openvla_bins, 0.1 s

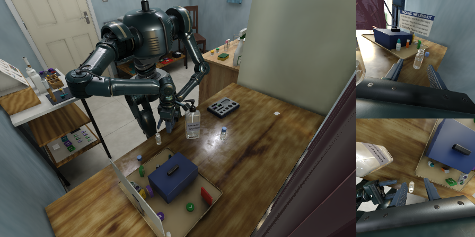R -36 35 833, 4 76 65, -19 64 -74, 44. L -75 52 1010, -26 73 -64, -96 -14 24, 62. Base. Camera 744, -5 -76 -65

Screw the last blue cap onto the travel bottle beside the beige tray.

108 134 125 128 110 112 108 126 130 127 127 129 128 144 128 128 128
